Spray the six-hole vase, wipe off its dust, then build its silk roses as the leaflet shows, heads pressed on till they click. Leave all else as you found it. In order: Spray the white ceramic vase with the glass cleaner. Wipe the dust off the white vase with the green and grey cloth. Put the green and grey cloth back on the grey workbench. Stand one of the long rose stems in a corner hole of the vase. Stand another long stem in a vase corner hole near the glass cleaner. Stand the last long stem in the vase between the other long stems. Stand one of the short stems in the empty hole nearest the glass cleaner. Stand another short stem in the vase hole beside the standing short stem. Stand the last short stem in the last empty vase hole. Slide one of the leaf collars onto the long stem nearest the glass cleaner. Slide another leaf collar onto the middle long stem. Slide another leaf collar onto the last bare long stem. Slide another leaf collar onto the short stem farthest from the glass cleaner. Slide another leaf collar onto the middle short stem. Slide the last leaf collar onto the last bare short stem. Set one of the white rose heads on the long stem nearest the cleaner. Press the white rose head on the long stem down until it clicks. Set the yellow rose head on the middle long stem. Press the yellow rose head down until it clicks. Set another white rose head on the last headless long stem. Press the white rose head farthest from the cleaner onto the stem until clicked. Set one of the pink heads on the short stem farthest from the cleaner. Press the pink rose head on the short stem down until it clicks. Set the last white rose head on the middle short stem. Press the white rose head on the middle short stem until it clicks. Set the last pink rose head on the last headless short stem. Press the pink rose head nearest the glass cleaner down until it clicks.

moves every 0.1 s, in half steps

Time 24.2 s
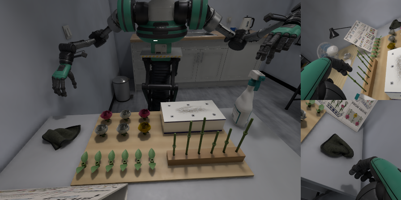C533 R394590414500600500486500401075t515502625i521592626m504592625r488593622l472593608e406543521 L614544385473594480576534556092t515507624i523400625m507400625r490459566l479461560e638543479

B519470563
B516474553
B512479540
B507487526
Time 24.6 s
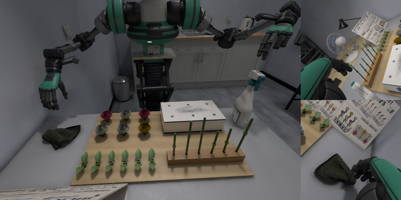C533 R397591390500600500501500400075t515502625i521592626m504592625r488593622l472593608e392543496 L619544394476594476567533566092t515507624i523400625m507400625r490459566l479461560e628543492

hold
hold
hold
hold
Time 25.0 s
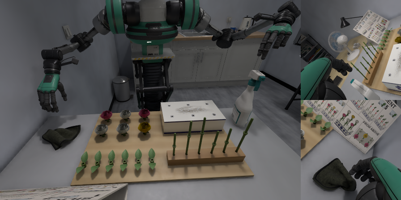C533 R399590386499600500504500400075t515502625i521592626m504592625r488593622l472593608e391543493 L621545397477594475565534568092t515507624i523400625m507400625r490459566l479461560e627543493

hold
hold
R496514483500496500500
R495528465500492500500
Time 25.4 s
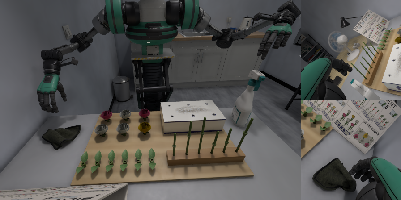C533 R399592384500600500505500400075t515502625i521592626m504592625r488593622l472593608e391543492 L620544397477594476565534568092t515507624i523400625m507400625r490459566l479461560e627543493

R490546446500490500500
R485560432500488500500
R483566432500486500500
R485566440500488500500
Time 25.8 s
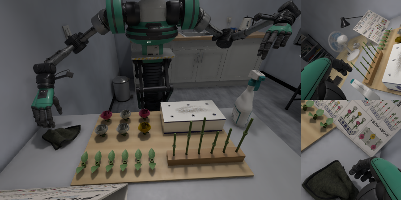C533 R397602373500600501513501401075t515502625i521592626m504592625r488593622l472593608e390543477 L620545397477594475565534568092t515507624i523400625m507400625r490459566l479461560e627543493

R492564462497492500500
R499558483
R500552497
R500542500t500502500i500498500m500497500r500497500l500494501
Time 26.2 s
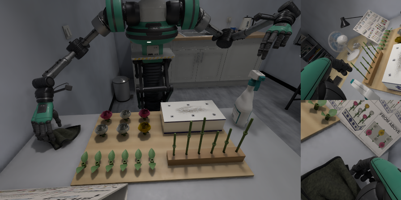C533 R395616366500600501518500402075t515502625i521592626m504592625r488593622l472593608e395549471 L620545397477594476565534568092t515507624i523400625m507400625r490459566l479461560e627543493

R500530500t500504500i500496500m500495500r500495500l500492501
R502518499t500504500i500496500m500495500r500495500l500492501
R501508502t500504500i500496500m500495500r500495500l500494500
R501504502t500504500i500496500m500495500r500495500l500494500
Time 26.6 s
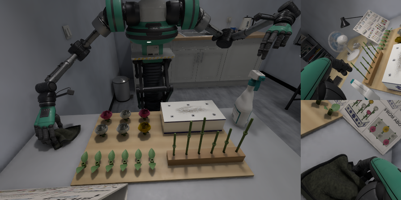C533 R395621366500600500518500402067t515506625i521588626m504587625r488587622l472584609e397551470 L620545397477594476565534568092t515507624i523400625m507400625r490459566l479461560e627543493

Rt500504500i500496500m500495500r500495500l500494500
Rt500504500i500496500m500495500r500495500l500494500
Rt500504500i500495500m500495500r500495500l500494500
Rt500504500i500495500m500495500r500495500l500494500
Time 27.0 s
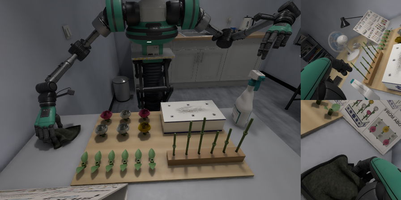C533 R395621366500600500518500402057t515510625i521583625m504581625r488581622l472576609e397551470 L620545397477594475565534568092t515507624i523400625m507400625r490459566l479461560e627543493

Rt500504500i500495500m500495500r500495500l500494500
Rt500504500i500495500m500495500r500495500l500494500
Rt500505500i500495500m500495500r500495500l500495500
Rt500505500i500495500m500495500r500495500l500495500
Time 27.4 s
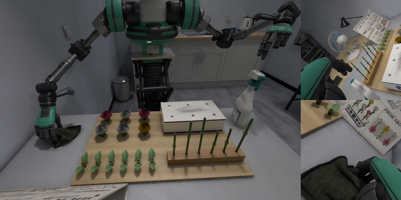C533 R395621366500600500518500402048t515514625i521579626m504576625r488575622l472569609e397551470 L620545397477594475565534568092t515507624i523400625m507400625r490459566l479461560e627543493

Rt500505500i500495500m500495500r500495500l501495500
Rt500505500i500495500m500495500r500495500l501495500
Rt500505500i500495500m500495500r500495500l500495500
Rt500505500i500494500m500495500r500495500l500496500
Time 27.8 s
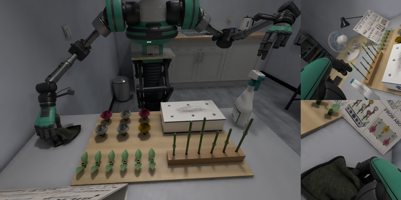C533 R395621366500600500518500402036t515521625i521573626m504570625r488568622l473563609e397551470 L620545397477594476565534568092t515507624i523400625m507400625r490459566l479461560e627543493

Rt500505500i500494500m500495500r500495500l500495500
Rt500506500i500494500m500495500r500495500l500495500
Rt500506500i500494500m500495500r500495500l500495500
Rt500506500i500494500m500495500r500495500l500495500
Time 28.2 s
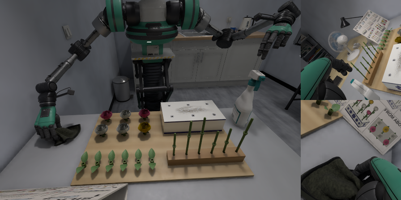C533 R395621366500600500518500402024t515527625i521567626m504565625r488562622l472557609e397551470 L620545397477594475565534568092t515507624i523400625m507400625r490459566l479461560e627543493

Rt500506500i500493500m500495500r500495500l500495500
Rt500506500i500493500m500495500r500495500l500495500
Rt500507499i500493499m500495500r500495500l500495500
Rt500507499i500492499m500495500r500495500
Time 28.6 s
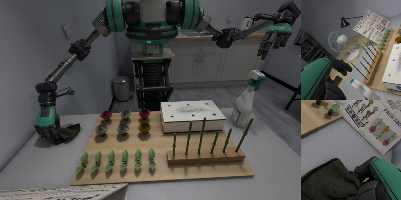C533 R395621366500600500518500402015t515531625i521562626m504560625r488557622l472551609e397551470 L620545397477594475565534568092t515507624i523400625m507400625r490459566l479461560e627543493

Rt500508499i500492499m500495500r500494500
Rt500503499i500496499m500494499r500494500
Ri500498499m500494499r500494500
Rm500494499
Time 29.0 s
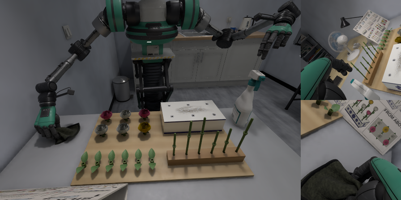C533 R395621366500600500518500402011t515531625i521558626m504555626r488550622l472549609e397551470 L620545397477594475565534568092t515507624i523400625m507400625r490459566l479461560e627543493

R498500501m500494499
R498486501t500507499i500496499m500498499r500501499l500503500
R500464500t501521493i499489496m500495497
R499432498t503533486i499483493m501492495l500502500
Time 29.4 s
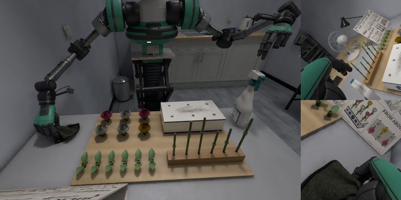C533 R395617366500600500518500402008t515532625i521557626m504553626r487549621l472551609e395550471 L620545397477594476565534568092t515507624i523400625m507400625r490459566l479461560e627543493

R499408498t504538482i499480491m501490494
R501398502r500499500
R503398500t504534484
R518402500502498499500i493483493m501489495l501499500
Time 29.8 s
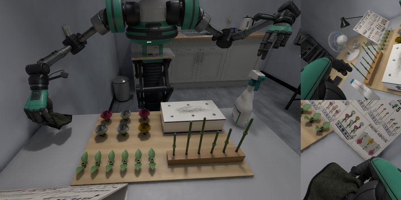C533 R395597366500600500517500402002t518537624i529555625m504553625r487549622l472551609e389541473 L620544397477594475565534568092t515507624i523400625m507400625r490459566l479461560e627543493

R537410504502496499500i491484493r500499500
R566432508502494499500t501534483i491483493r500499500
R591458510502494499500i494481492m500489495l500499500
R604480513500494500500i499479491
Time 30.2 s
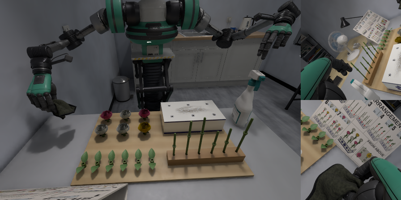C533 R409582368500600500521500402002t517539623i520558626m505553626r487548622l473550609e387536473 L620544397477594476565534568092t515507624i523400625m507400625r490459566l479461560e627543493

R608492512500492500500i499478491r500499500
R611496512502492499500
R611496512502492499500m500488494
R610498514500492500500i493480491r500499500l500499500
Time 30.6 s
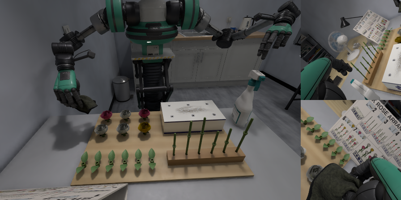C533 R432581371500600501526501403001t520538624i528556626m506552626r487548622l472550609e389539470 L620544397477594476565534568092t515507624i523400625m507400625r490459566l479461560e627543493

R610498514499492498500t500533483
R611498512500490497500
R611496512502490499500
R608496512500492500500
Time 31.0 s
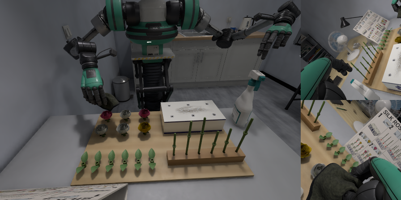C533 R452581373500600501531500405001t520539624i527556626m506552626r487547622l472549609e396548462 L620544397477594476565534568092t515507624i523400625m507400625r490459566l479461560e627543493

R610496514500492500500
R610498514500492500500
R611498512499492498500
R611498512499492498500
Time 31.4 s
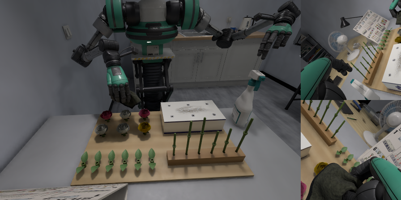C533 R476580376500600500536500407000t520539624i527556626m506552626r487547622l472549609e409556453 L620545397477594476565533568092t515507624i523400625m507400625r490459566l479461560e627543493

R610496514502490499500
R610496514500490500500
R610498514500492500500
R607506513500492500500
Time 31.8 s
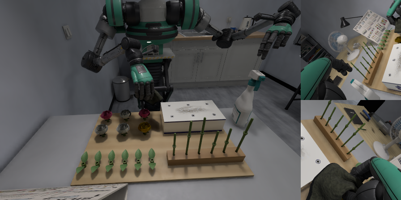C533 R502580380500600500542500409000t520539624i527556626m506552626r487547622l472549609e425562444 L620545397477594476565533568092t515507624i523400625m507400625r490459566l479461560e627543493

R603518511500492500500
R586540510
R565560506
R544568503
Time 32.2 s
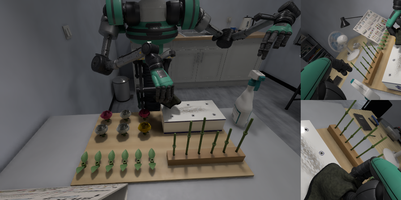C533 R521587382500600501545501411000t520539624i527556626m506552626r487547622l472549609e438565441 L620545397477594476565534568092t515507624i523400625m507400625r490459566l479461560e627543493

R530566501
R514544501
R503518500
hold
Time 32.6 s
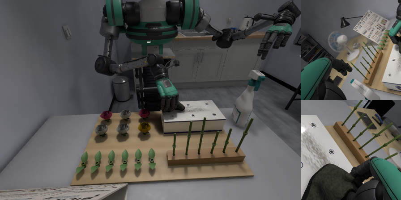C533 R525597382500600500545500411000t520539624i527556626m506552626r487547622l472549609e441567443 L620545397477594476565534568092t515507624i523400625m507400625r490459566l479461560e627543493

hold
hold
hold
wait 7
R517508502
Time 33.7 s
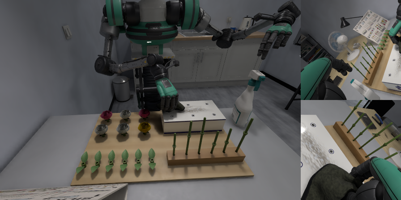C533 R525597382500600500545500411000t520539624i527556626m506552626r487547622l472549609e441567443 L620545397477594476565534568092t515507624i523400625m507400625r490459566l479461560e627543493

R535514502
R554510502
R567506502
R575506503
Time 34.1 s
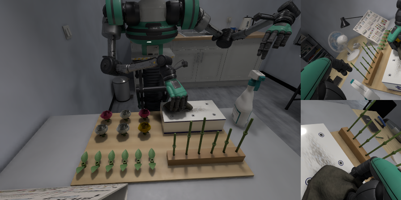C533 R537598383500600501545500411000t520539624i527556626m506552626r487547622l472549609e450567442 L620544397477594475565534568092t515507624i523400625m507400625r490459566l479461560e627543493

R577506502
R575506503e561486486
R575506503e559482483
R575504503e555474476
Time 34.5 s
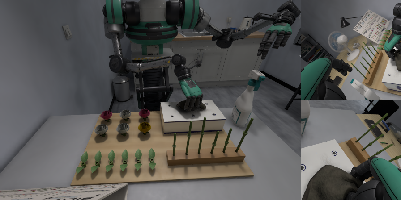C533 R551598383500600501545501411000t520539624i527556626m506552626r487547622l472549609e463564439 L620544397477594475565534568092t515507624i523400625m507400625r490459566l479461560e627543493

R575506503e551464468
R575506503e550454467
R575506503e554450468
R573506504e557450474
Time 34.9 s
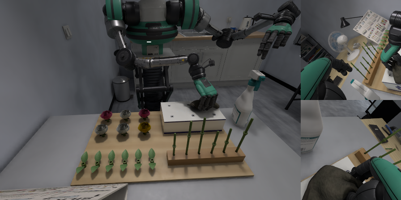C533 R567598384500600500545500411000t520539624i527556626m506552626r487547622l472549609e475555432 L620544397477594475565534568092t515507624i523400625m507400625r490459566l479461560e627543493

R566504511e553454482
R533504527e520472486
R496506539e479492484
R460506530e446496472
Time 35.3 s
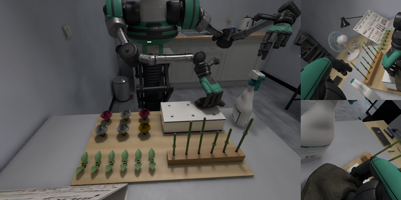C533 R574598390500600500546500411000t520539624i527556626m506552626r487547622l472549609e479549428 L621545397477594476565534568092t515507624i523400625m507400625r490459566l479461560e627543493

R434506511e428490466
R422506499e420494472
R421506498e422502484
R422506499
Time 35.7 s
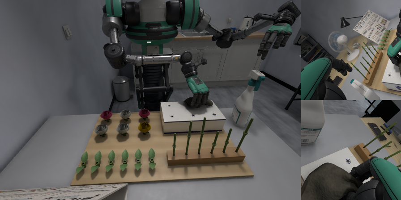C533 R559598390501600500545499411000t520539624i527556626m506552626r487547622l472549609e463548422 L620545397477594476565534568092t515507624i523400625m507400625r490459566l479461560e627543493

R422506499
R422506499
R422506499e428510510
R422506497e429506514
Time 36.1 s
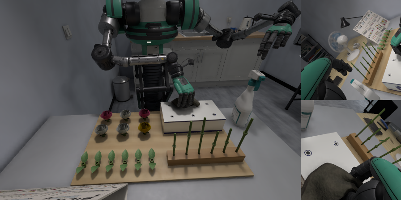C533 R543598389501600500545499411000t520539624i527556626m506552626r487547622l472549609e448549423 L620545397477594475565534568092t515507624i523400625m507400625r490459566l479461560e627543493

R423502498
R435484499
R445462499
R449442498
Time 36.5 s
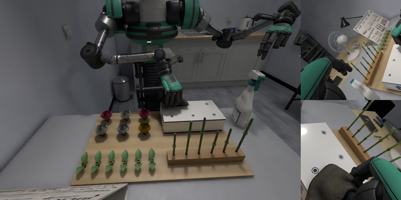C533 R530593389501600500545500411000t520539624i527556626m506552626r487547622l472549609e435548425 L620545397477594476565534568092t515507624i523400625m507400625r490459566l479461560e627543493

R443436500
R423450498
R404466496e411464524
R391476496
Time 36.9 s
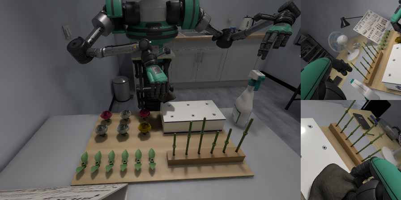C533 R512583388500600500545500411000t520539624i527556626m506552626r487547622l472549609e420542428 L620545397477594476565534568092t515507624i523400625m507400625r490459566l479461560e627543493

R394478497
R413484499
R439488501
R469494500
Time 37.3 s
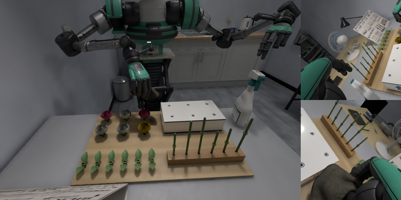C533 R495580388500600500546500411000t520539624i527556626m506552626r487547622l472549609e403535436 L620544397477594475565534568092t515507624i523400625m507400625r490459566l479461560e627543493

hold
hold
hold
hold
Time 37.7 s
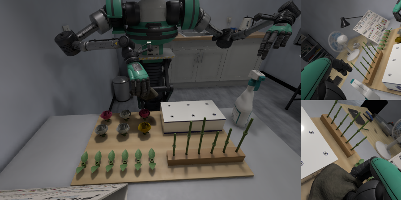C533 R495580387500600500546500411000t520539624i527556626m506552626r487547622l472549609e403534437 L620545397477594476565534568092t515507624i523400625m507400625r490459566l479461560e627543493

hold
hold
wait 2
R478500495
R453500490500502500500
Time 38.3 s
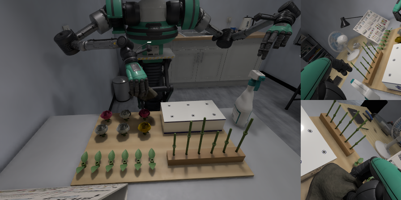C533 R494580387500600500545500411000t520539624i527556626m506552626r487547622l472549609e402534438 L620545397477594476565534568092t515507624i523400625m507400625r490459566l479461560e627543493

R425500487500506500500
R406500484500508500500
R398500480500510500500
R397500479500510500500
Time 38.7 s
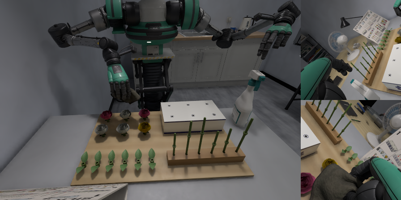C533 R473581383500600500539500408000t520539624i527556626m506552626r487547622l472549609e391526448 L620544397477594475565534568092t515507624i523400625m507400625r490459566l479461560e627543493

R395500480500508500500
R395500480500508500500
R397500479501510502500
R397500479501510502500
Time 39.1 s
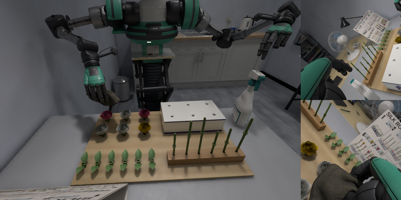C533 R451581378500600501533501406000t520539624i527556626m506552626r487547622l472549609e384517459 L620544397477594475565534568092t515507624i523400625m507400625r490459566l479461560e627543493

R397502479500508500500
R395502480500508500500
R395500480500510500500
R397500479498510501500
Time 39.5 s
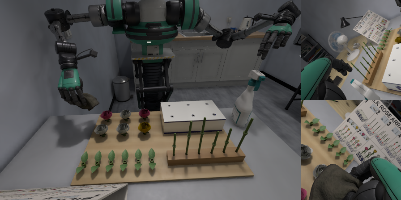C533 R428581373500600501527501404000t520539624i528556626m506552626r487547622l472549609e382510467 L620545397477594475565534568092t515507624i523400625m507400625r490459566l479461560e627543493

R397500479498510501500
R395502480500510500500
R398510480500508500500
R404522481500508503500
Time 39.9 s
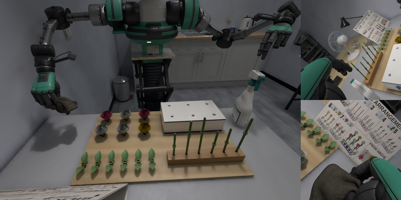C533 R406583369500600501521500402000t519539624i528556626m506552626r487547622l472549609e381507469 L620545397477594475565534568092t515507624i523400625m507400625r490459566l479461560e627543493

R420544485500508503500
R441564489500506500500
R466578494
R485584497
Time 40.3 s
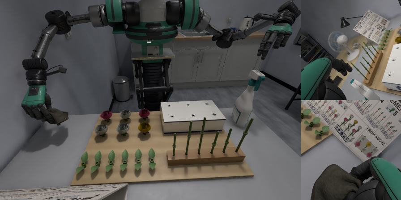C533 R396597366500600501518501402000t519539624i528556626m506552626r487547622l472549609e382512466 L620544397477594476565534568092t515507624i523400625m507400625r490459566l479461560e627543493

R494586499
R498584501e511532473
R501576502
R500560497t501532484l500501500
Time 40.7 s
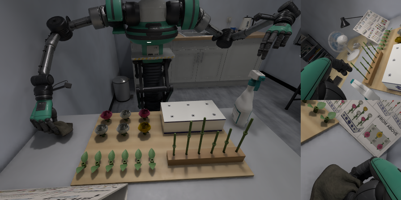C533 R396614366500600501518501402000t519539624i528556626m506552626r487547622l472549609e384520461 L620545397477594476565534568092t515507624i523400625m507400625r490459566l479461560e627543493

R500544503t499519492i493489495m498499498r499509501l497508502
R498524501t496493500i494508500m498513500r498525502l497521503
R500510500t496474501i495525499m498525500r499532501l500533500
Rt498469501i497525499m499529500r501527499
